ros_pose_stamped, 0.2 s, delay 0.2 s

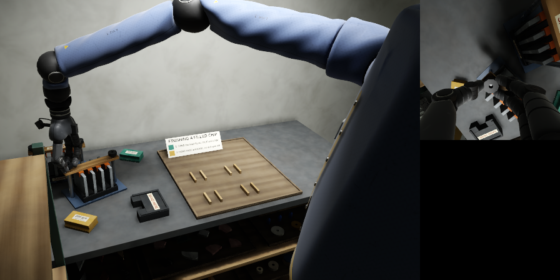R 994 -65 998, 0 1 -100, 38 -93 0, 19, tips 0 -22 176, 15 20 178, -15 18 177. Camera 97 611 1654, 41 -78 -46, -87 -49 5
pose: {position: {x: 0.9940, y: -0.0655, z: 0.9983}, orientation: {x: -0.982, y: -0.191, z: -0.002, w: 0.002}}
gripper: {position: 0.0187}
thumb: {thumb_x: 0.0000, thumb_y: -0.0224, thumb_z: 0.1765}
index: {index_x: 0.0152, index_y: 0.0200, index_z: 0.1776}
middle: {middle_x: -0.0152, middle_y: 0.0176, middle_z: 0.1774}

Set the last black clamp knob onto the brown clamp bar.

pose: {position: {x: 0.9934, y: -0.0669, z: 0.9955}, orientation: {x: -0.937, y: -0.350, z: -0.003, w: 0.002}}
gripper: {position: 0.0029}
thumb: {thumb_x: 0.0000, thumb_y: -0.0096, thumb_z: 0.1720}
index: {index_x: 0.0152, index_y: 0.0095, index_z: 0.1741}
middle: {middle_x: -0.0152, middle_y: 0.0114, middle_z: 0.1758}
